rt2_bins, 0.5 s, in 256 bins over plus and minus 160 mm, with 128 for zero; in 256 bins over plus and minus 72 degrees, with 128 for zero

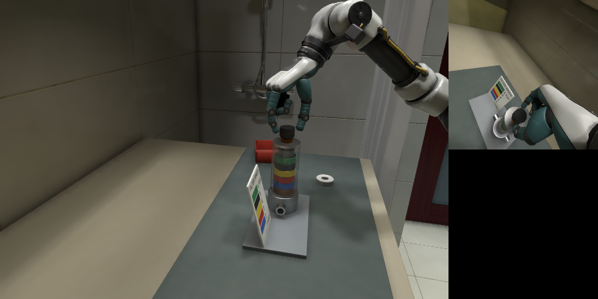R 576 -294 209, -3 11 -99, 97 25 -1, 23, tips 15 20 124, 15 74 125, 6 43 72, -10 40 63, -22 40 56. Base. Camera 718 346 410, -2 -93 -37, -100 2 -1

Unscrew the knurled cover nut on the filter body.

0 127 128 127 128 128 24 195 128 128 128 128 128 128 128 128 128 128 128 130 129 128 130 128 128 128
